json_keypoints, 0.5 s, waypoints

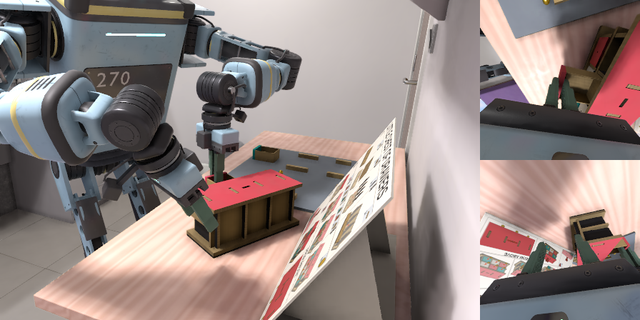R 600 -175 126, 7 49 -87, -99 14 0, 57. L 425 27 92, 0 0 -100, 99 -15 0, 7. Base. Camera 1037 -539 426, -65 68 -33, 72 70 3
{"right": {"points": [592.1, -233.8, 230.0, 638.6, -180.2, 125.8, 562.3, -169.2, 125.9]}, "left": {"points": [424.2, 26.9, 211.7, 438.1, 24.4, 91.8, 411.0, 28.7, 91.7]}, "base": [0.0, 0.0, 0.000]}

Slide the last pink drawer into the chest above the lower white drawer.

{"right": {"points": [592.1, -233.7, 230.1, 638.6, -180.1, 125.9, 562.3, -169.1, 126.0]}, "left": {"points": [462.5, 20.9, 211.7, 475.4, 18.4, 91.8, 451.0, 22.2, 91.6]}, "base": [-0.1, -0.1, 0.000]}
